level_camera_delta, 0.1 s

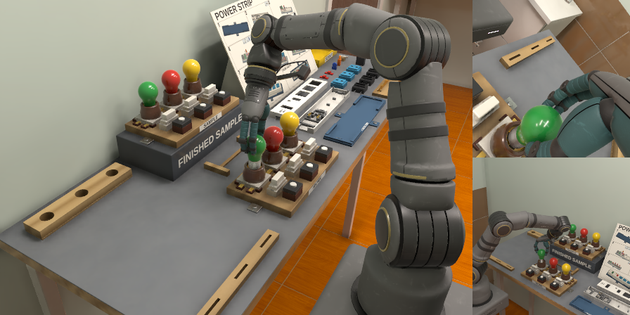R 38 464 769, 1 100 -2, -42 -1 -91, 38, tips 12 14 104, 20 64 106, 6 64 105. Base. Camera 578, 0 54 84, 100 0 0

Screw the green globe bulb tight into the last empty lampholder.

R500507500501500501485t501517497i499492499m500492498 B500500500
